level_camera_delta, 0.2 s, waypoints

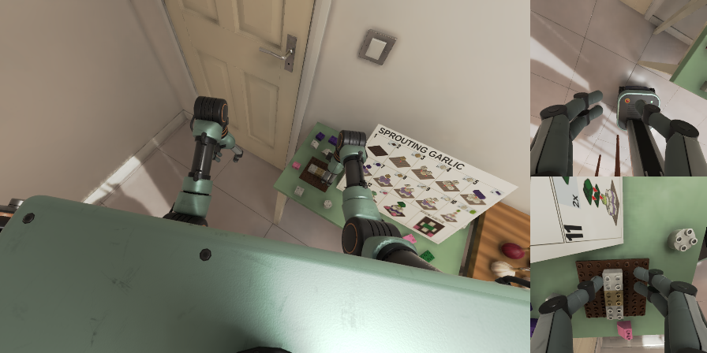R 265 771 373, -1 100 -1, -54 -2 -84, 42, tips 0 -30 145, 12 29 146, -12 29 146. L -139 647 385, 0 100 0, 98 0 -19, 44, tips 0 31 146, 12 -30 147, -12 -30 147. Base. Camera 1561, 0 90 43, 100 0 0

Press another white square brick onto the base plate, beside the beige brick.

R501462421501523498501t500500500i500499500m500499500 L500500500500500500501t500500500i500500500m500500500 B500500500
